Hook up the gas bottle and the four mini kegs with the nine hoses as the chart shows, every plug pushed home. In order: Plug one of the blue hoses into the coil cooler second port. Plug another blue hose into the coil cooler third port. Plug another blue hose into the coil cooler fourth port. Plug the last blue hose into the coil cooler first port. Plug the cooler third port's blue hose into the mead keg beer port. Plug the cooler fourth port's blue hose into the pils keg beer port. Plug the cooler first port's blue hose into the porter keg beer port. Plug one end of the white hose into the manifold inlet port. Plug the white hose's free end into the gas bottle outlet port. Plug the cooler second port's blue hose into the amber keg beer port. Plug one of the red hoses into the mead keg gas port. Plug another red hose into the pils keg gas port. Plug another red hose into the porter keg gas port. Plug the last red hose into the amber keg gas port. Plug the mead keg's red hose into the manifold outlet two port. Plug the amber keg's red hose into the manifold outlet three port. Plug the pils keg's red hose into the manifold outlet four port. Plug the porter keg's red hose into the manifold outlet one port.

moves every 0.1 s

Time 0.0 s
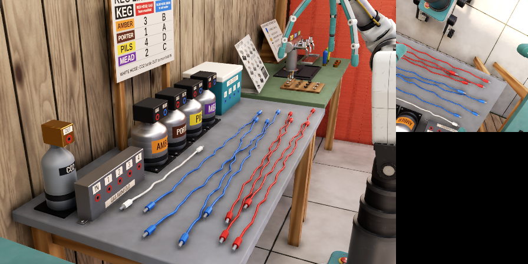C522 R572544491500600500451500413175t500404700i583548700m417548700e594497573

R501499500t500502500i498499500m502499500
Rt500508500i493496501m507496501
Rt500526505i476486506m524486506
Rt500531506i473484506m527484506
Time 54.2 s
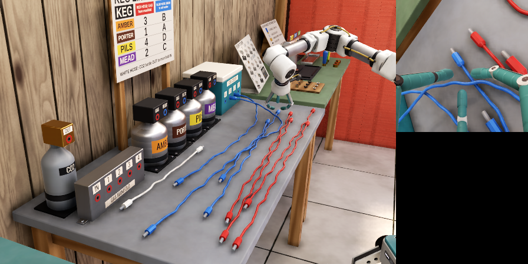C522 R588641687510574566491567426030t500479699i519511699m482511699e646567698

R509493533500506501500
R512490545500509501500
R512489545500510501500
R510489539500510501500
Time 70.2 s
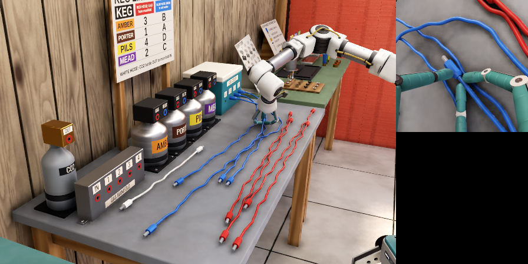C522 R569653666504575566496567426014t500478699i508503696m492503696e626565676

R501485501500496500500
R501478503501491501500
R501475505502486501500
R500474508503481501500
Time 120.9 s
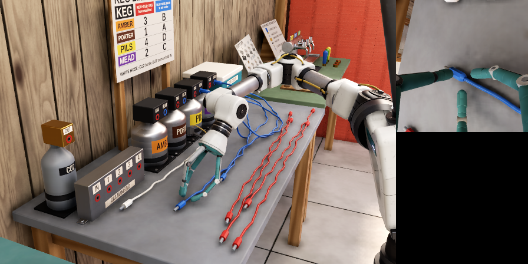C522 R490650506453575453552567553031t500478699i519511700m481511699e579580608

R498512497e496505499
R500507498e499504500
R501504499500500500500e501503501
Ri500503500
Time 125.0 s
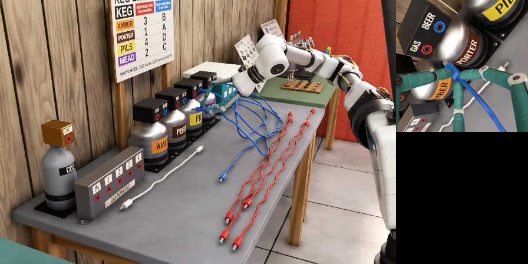C522 R506613591429565525561576478014t500477700i510497695m494497695e631585618

R495494528501510501500
R495497517
hold
hold
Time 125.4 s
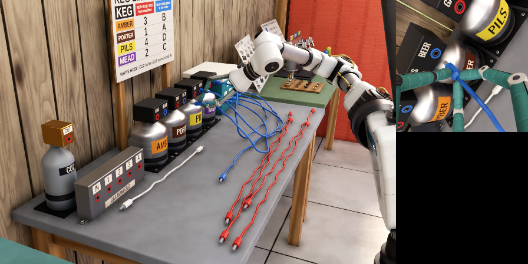C522 R505612599431565532559576473014t500476700i510497695m494497695e631585618

Rm524490487
R501499498
hold
hold
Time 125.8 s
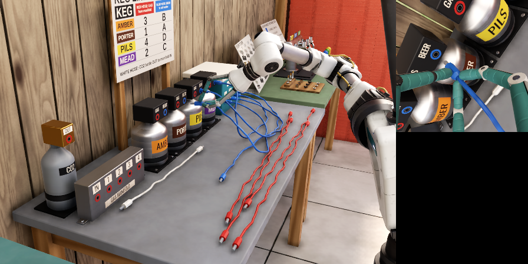C522 R505612599431564532558577473014t500476700i510497695m494496695e631585618

R495500500503502506500
R489501501506503511500
R487500502505503510500
R489499502m524490487
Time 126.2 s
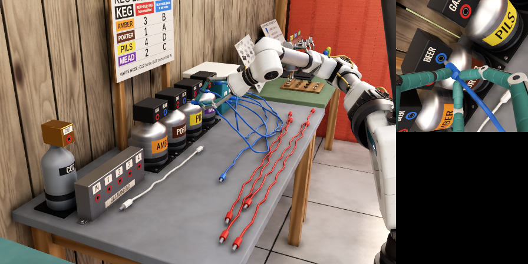C522 R501612600426556537551583475014t500476700i510497695m494496695e630585618

R493498501501501503500
hold
hold
hold
R500498499
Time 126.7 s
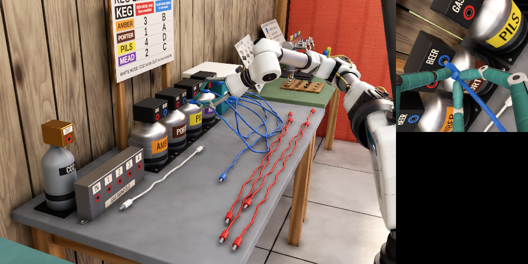C522 R500612601425555538549584475014t500476700i510496695m494496695e629585618

R499498499
R497498500
R495498501
R494498502
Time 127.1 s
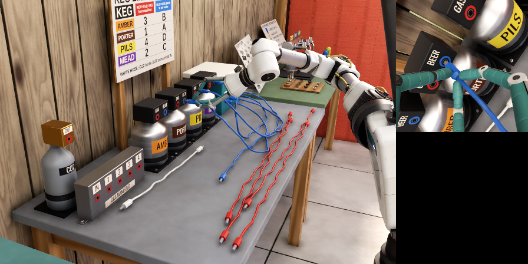C522 R499611601425555538549584475014t500476700i510496695m494496695e629585619

R493497502
R492497503501499501500
R490497504501499502500i482499494
R488497505502498503500i481496493
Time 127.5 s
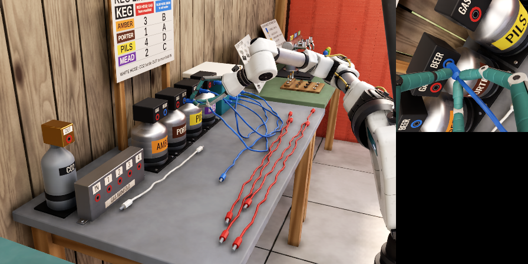C522 R496611602424554537548584476014t500477700i510497695m494496695e628584619

R486497506i479495492
R484496507502498503500t500501500i479493492
R480495510502498503500t500501500
R479495510i478491492
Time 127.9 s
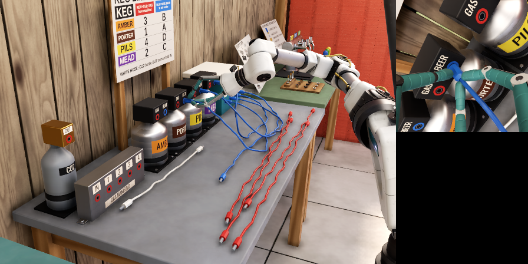C522 R494610603423552537547586478012t500478700i510501694m495500695e627585619

R480495509
R484495507501500502500
R485496506
R492499503
